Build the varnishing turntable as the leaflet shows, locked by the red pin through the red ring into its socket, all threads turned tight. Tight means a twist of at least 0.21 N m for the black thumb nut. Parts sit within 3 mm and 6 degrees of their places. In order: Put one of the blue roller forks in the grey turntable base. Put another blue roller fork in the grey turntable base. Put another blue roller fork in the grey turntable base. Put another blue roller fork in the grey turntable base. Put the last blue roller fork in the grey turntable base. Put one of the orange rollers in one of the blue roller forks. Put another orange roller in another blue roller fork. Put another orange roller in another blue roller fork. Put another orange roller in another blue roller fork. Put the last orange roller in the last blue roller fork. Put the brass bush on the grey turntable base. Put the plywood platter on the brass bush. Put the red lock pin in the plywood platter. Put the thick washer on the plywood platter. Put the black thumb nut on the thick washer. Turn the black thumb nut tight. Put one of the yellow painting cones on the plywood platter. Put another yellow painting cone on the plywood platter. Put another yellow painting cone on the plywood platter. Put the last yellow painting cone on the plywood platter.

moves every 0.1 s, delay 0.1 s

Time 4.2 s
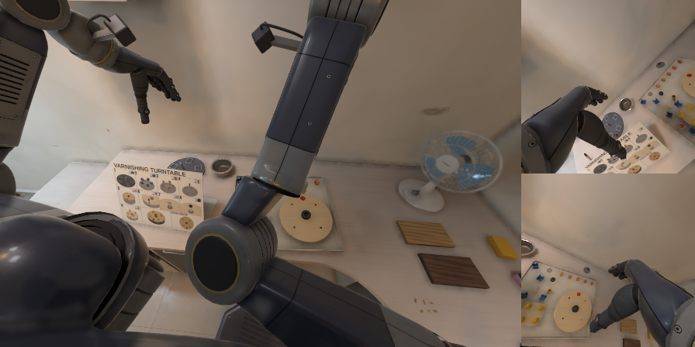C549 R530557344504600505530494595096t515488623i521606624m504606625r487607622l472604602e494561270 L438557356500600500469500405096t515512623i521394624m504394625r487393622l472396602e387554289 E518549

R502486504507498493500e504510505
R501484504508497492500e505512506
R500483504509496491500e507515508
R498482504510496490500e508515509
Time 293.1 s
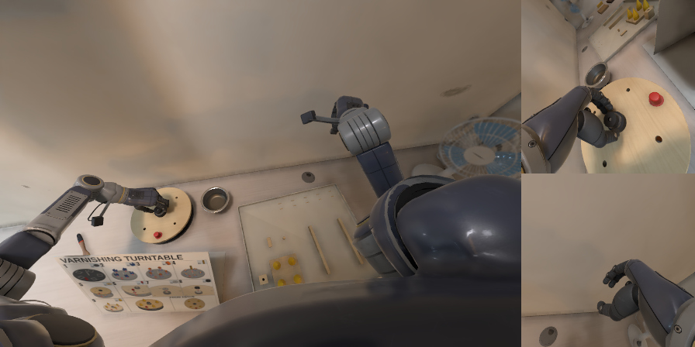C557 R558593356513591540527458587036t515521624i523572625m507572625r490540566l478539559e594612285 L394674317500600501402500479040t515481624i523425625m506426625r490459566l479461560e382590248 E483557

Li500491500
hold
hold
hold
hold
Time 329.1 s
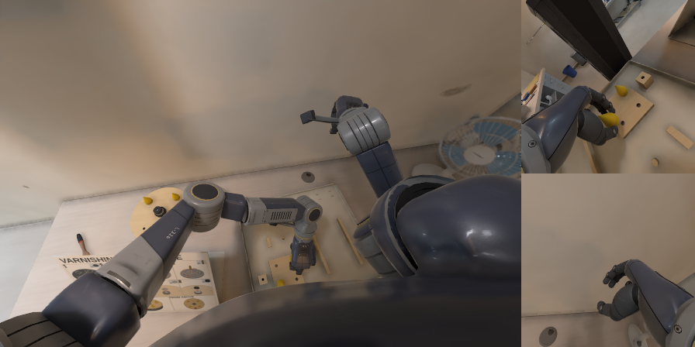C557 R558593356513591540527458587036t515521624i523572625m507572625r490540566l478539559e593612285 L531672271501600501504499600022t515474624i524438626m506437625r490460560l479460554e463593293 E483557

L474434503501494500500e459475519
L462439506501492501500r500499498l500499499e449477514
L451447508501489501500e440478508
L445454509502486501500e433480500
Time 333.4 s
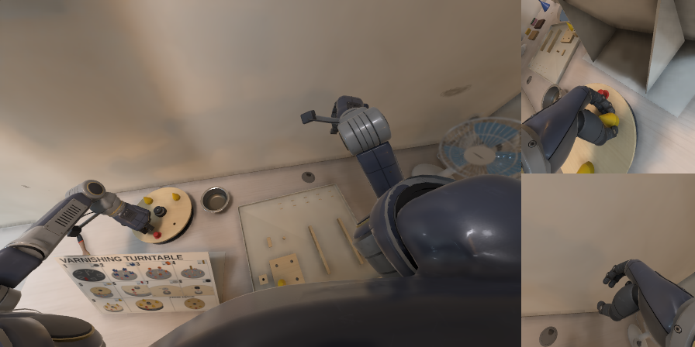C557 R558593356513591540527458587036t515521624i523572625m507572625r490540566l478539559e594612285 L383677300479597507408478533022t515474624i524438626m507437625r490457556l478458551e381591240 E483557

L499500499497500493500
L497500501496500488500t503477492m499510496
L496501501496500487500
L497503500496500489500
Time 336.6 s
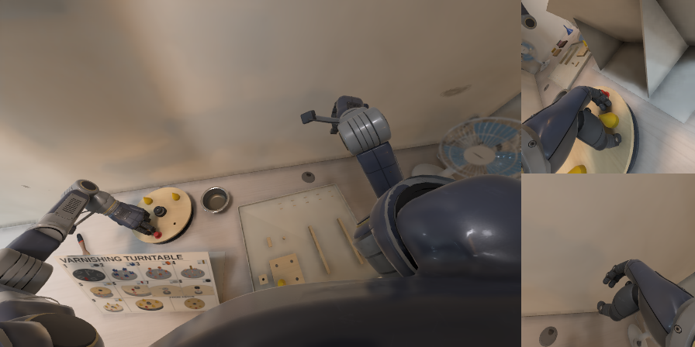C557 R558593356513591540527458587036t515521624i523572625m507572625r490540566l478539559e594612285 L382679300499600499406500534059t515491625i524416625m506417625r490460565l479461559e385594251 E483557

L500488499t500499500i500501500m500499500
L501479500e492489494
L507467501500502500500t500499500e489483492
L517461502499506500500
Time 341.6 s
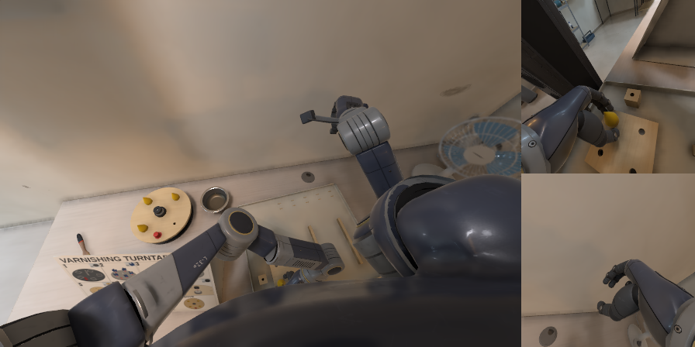C557 R558593356513591540527458587036t515521624i523572625m507572625r490540566l478539559e593612286 L521690252478597514554500584032t515479625i523432625m506430625r490460566l479461559e485604275 E483557

L500501500t500495500i500505500
Lt500495500i500505500m500504500
Lt500499500i500501500m500500501
Lt500491498i499504499m500503499r500500499l500500499
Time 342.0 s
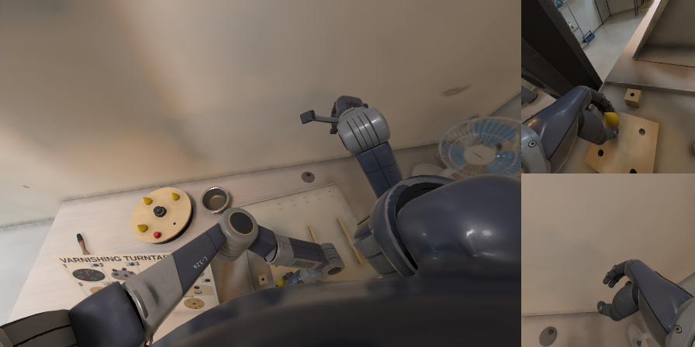C557 R558593356513591540527458587036t515521624i523572625m507572625r490540566l478539559e593612286 L521690252478597513554500584026t515475625i524435626m507433625r490460566l479461559e485604275 E483557

Lt501483495i499508497m499507497r500500497l501500497
L500500500t502477493i498512496m499511496
L500494500t503479493r500500497l501499497e501495504
L499488501500499500500t503479493i498514496m500511496r500500497
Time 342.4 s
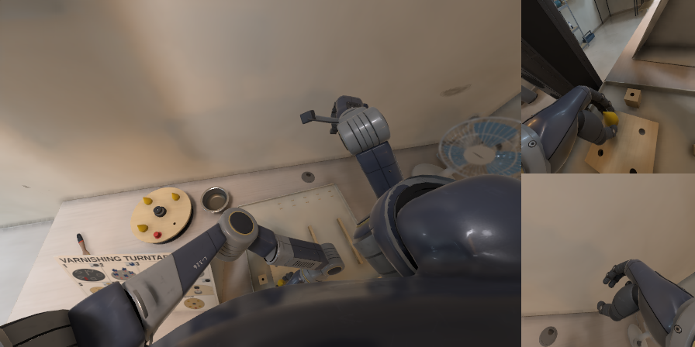C557 R558593356513591540527458587036t515521624i523572625m507572625r490540566l478539559e593612286 L521689252479597514554500584022t514472624i523435625m506435625r490460563l479461556e485603276 E483557

L492485508501495500500t502486496i499510497m500507498l500500498
L484486517501490499500r500500497l500500498
L475488526502484499500t502485496l500500498
L468490533502480499500r500499497l500499498e450497525
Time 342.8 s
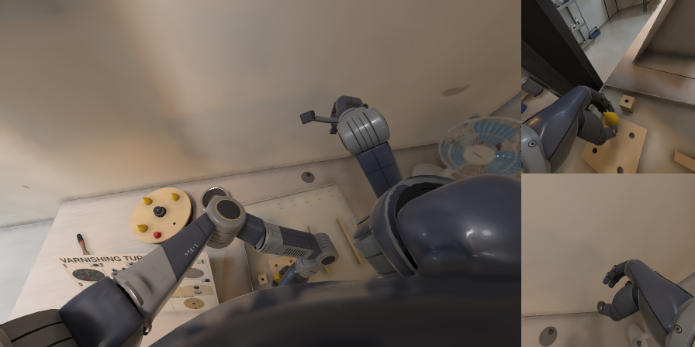C557 R558593356513591540527458587036t515521624i523572625m507572625r490540566l478539559e593612286 L515683259478597512541498591023t514473624i524435625m506435625r490460559l479460554e473602285 E483557

L462492536502478500500e444495522
L459492537503477500500e440496516
L457492536503476500500t503482495i498510497m500508497r500499498l500499499e438496509
L454492535503476500500t503480494i498511497m500509497e439494503
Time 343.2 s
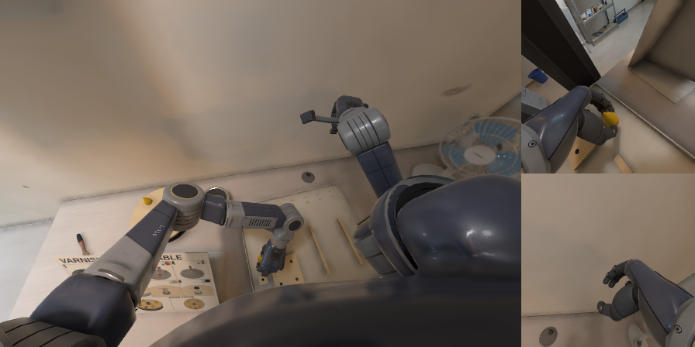C557 R558593356513591540527458587036t515521624i523572625m507572625r490540566l478539559e593612285 L497679275475597508508494600023t515473624i524435625m506435625r490459557l478459552e447600291 E483557

L452492533503477501500t503478493i498513496m500510496l500499499
L451493530503477501500t502481495i499511497m500508497r499499499
L450493528503477501500t503479494i498512497m499509497
L448494526503477501500t503478493i498512496m499509496e451491484
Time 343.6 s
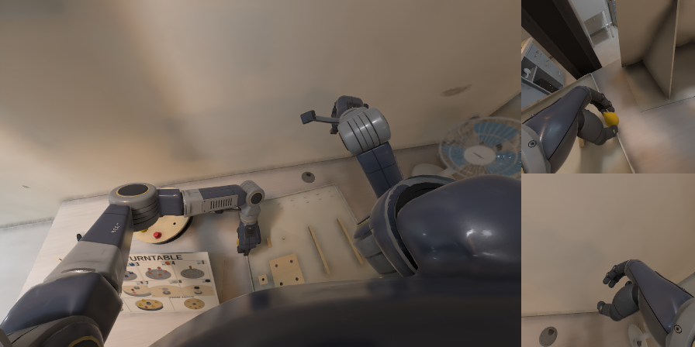C557 R558593356513591540527458587036t515521624i523572625m507572625r490540566l478539559e594612285 L476676289473596503473490596022t515473624i524435626m506435625r490458556l478458551e422597288 E483557

L447494524503478502500r500499500e455489482
L446494522503478502500i498513496e459491479
L445494519503477502500t502480494i498511496m500508497e462492476
L444495517502477502500t502482495i499510497m500507498e466492475
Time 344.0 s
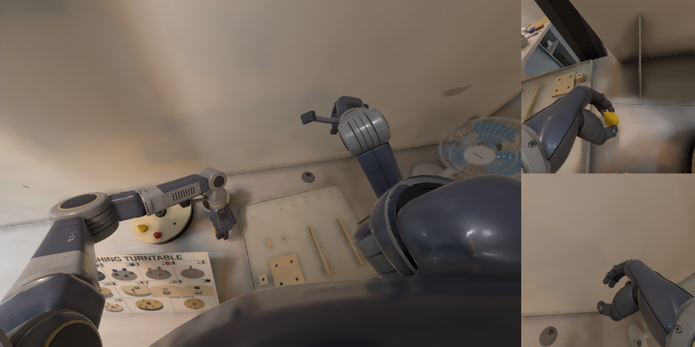C557 R558593356513591540527458587036t515521624i523572625m507572625r490540566l478539559e594612285 L453674299471596497442485580022t515473624i524436625m506436624r490457556l478458551e403593278 E483557

L444495514502477502500t502485496i499509497m500506498e470492475
L444495512502477503500e473493473
L445495509502478503500e477493475
L448497506502479503500e481494477
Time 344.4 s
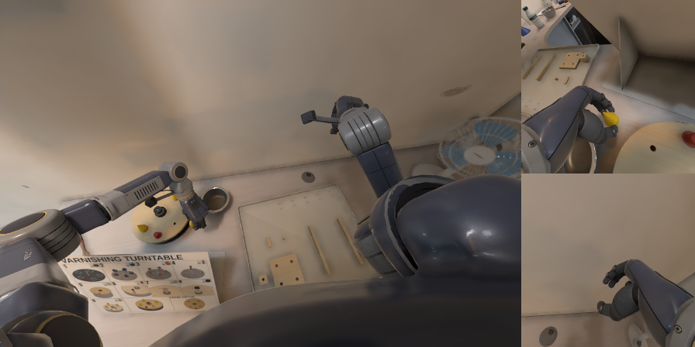C557 R558593356513591540527458587036t515521624i523572625m507572625r490540566l478539559e594612285 L429672304470595489419481555022t515473624i524435625m506435625r490457556l478458551e391590266 E483557

L455498503501482503500e487496482
L464500501501485502500e491498486
L477505500501490501500
L489508500
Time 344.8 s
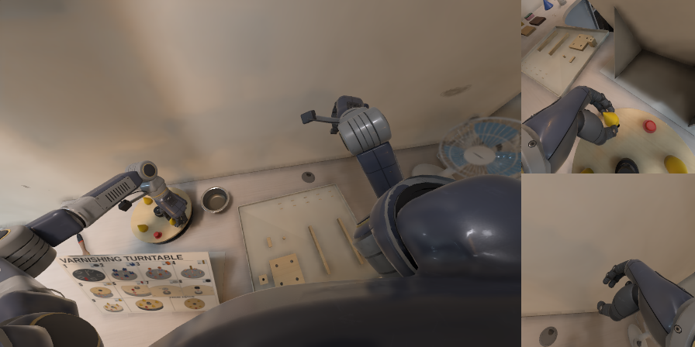C557 R559592356513591540527458587036t515521624i523572625m507572625r490540566l478539559e594612285 L413673305471594484409478535022t515473624i524435625m506435625r490457556l478458551e386589260 E483557

L497505499500499501500
L500501499
hold
hold
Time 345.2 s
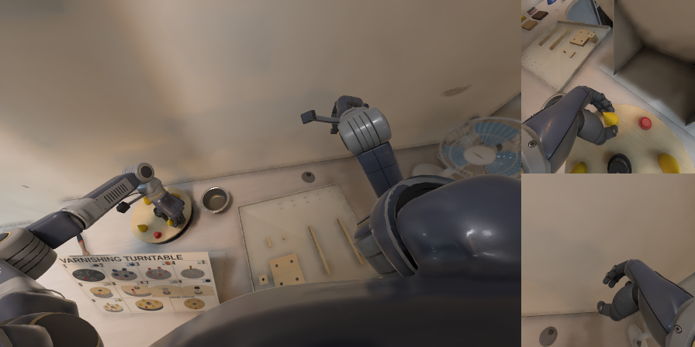C557 R558593356513591540527458587036t515521624i523572625m507572625r490540566l478539559e594612285 L412674305470594483409477534022t515473624i524435625m506435625r490457556l478458551e386590259 E483557

hold
hold
L501499500
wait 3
L501503499502499498500
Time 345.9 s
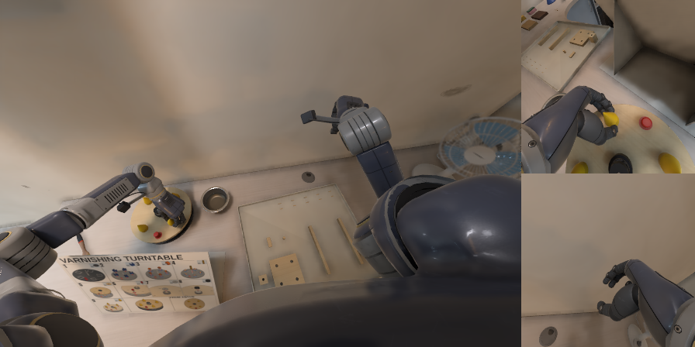C557 R558593356513591540527458587036t515521624i523572625m507572625r490540566l478539559e594612285 L412674305470594483409477534022t515473624i524435625m506435625r490457556l478458551e386590260 E483557

L502505499504498497500
L502505499503498497500
L501504498
hold
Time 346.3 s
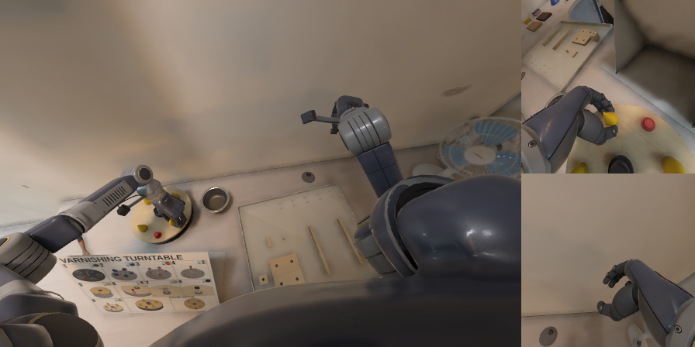C557 R558592356513591540527458587036t515521624i523572625m507572625r490540566l478539559e594612285 L413676306474596486407479531022t515473624i524435625m506435625r490457556l478458551e386592257 E483557

L502501499499500498500
L500501500497500492500
L497501500496500487500
L495502500496500487500t501483495i498510497
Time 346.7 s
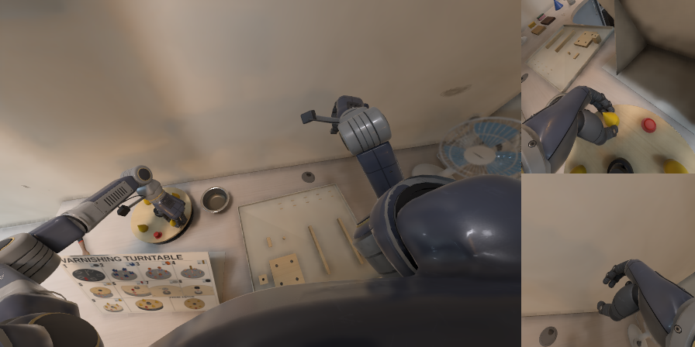C557 R558592356513591540527458587036t515521624i523572625m507572625r490540566l478539559e594612285 L413677306482597483406488532022t515473624i524436625m506436625r490457556l478458551e388594258 E483557

L496503500496500489500t501481495i498511497m500507497
L497503500498500494500t501485496i498510498m501506498
L499503500499500498500i498510497
L500502499
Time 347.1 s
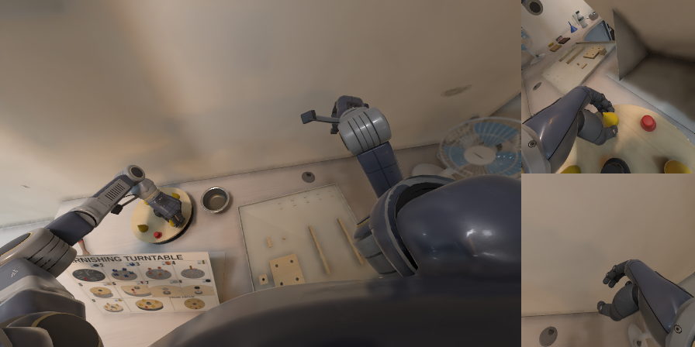C557 R558593356513591540527458587036t515521624i523572625m507572625r490540566l478539559e594612285 L412678306495598479405502532023t515473624i524436626m506435625r490457556l478458551e391596261 E483557

hold
Lt502482495m499507497
Lt502480494i499511497m499508497
Lt503477493i498513496m500509496
Lt502483495i499510497m500507497
Lt500494499i499503499m500502499
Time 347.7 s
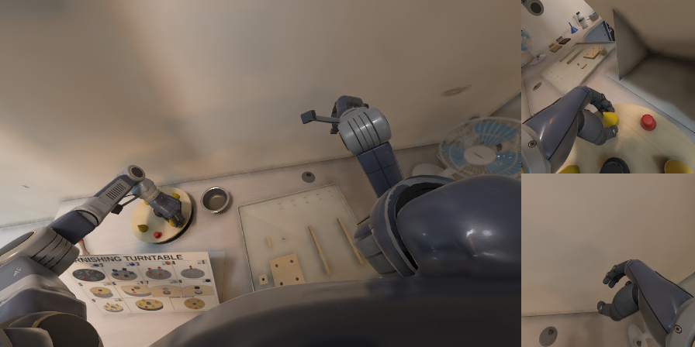C557 R558593356513591540527458587036t515521624i523572625m507572625r490540566l478539559e594612285 L412678306495598479405502532024t515474624i524435626m506435625r490457556l478458551e391596262 E483557

Lt500501500i500499500m500499500
Lt500502500i499498500m500498500
Lt500503500i499497500m500497500
Lt500504500i500496500m500496500
Lt500507500i500493500m500491501r500502503l501502502
Lt500507500m500490501r500501503l500501502
